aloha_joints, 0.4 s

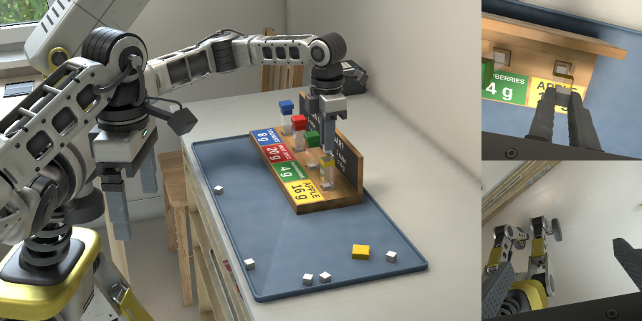R joints 158 69 -112 119 133 -115 55, 260 -292 1177, 0 0 -100, 0 -100 0, 110. L joints 93 54 -82 89 91 -100 57, 484 307 994, 0 0 -100, 38 -93 0, 15. Torso joints 386. Base. Camera 548 -1032 1624, -17 88 -45, 99 16 -6
[1.618, 0.948, -1.432, 1.549, 1.596, -1.748, 0.991, 0.14, 2.762, 1.205, -1.949, 2.078, 2.318, -2.008, 0.964, 1.00, 0.386, 0.000, 0.000, 0.000]

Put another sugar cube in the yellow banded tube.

[1.585, 0.954, -1.438, 1.560, 1.579, -1.714, 0.993, 0.27, 2.762, 1.205, -1.949, 2.078, 2.318, -2.008, 0.964, 1.00, 0.386, 0.000, 0.000, 0.000]
